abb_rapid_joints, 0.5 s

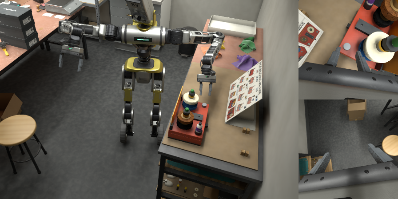R joints 145 80 -119 116 -97 86 47, 441 -398 351, 55 -15 -82, -26 -97 0, 110. L joints 109 106 -114 129 -114 58 30, 382 420 166, 58 1 -82, 2 -100 0, 45. Torso joints 469. Base. Camera 1642 97 1232, -74 -2 -67, -6 100 3
T_ROB_R: MoveAbsJ [144.5,80.2,-118.6,115.5,-97.5,85.8,47.5], vmax, fine, tool0;
T_ROB_R: g_MoveTo 110.0;
T_ROB_L: MoveAbsJ [109.4,106.3,-113.8,128.5,-113.8,57.8,29.6], vmax, fine, tool0;
T_ROB_L: g_MoveTo 44.6;
Set_torso [468.5];
Set_base [0.0,0.0,0.0];

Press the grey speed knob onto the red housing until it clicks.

T_ROB_L: MoveAbsJ [114.8,111.3,-91.4,139.7,-96.4,81.0,30.0], vmax, fine, tool0;
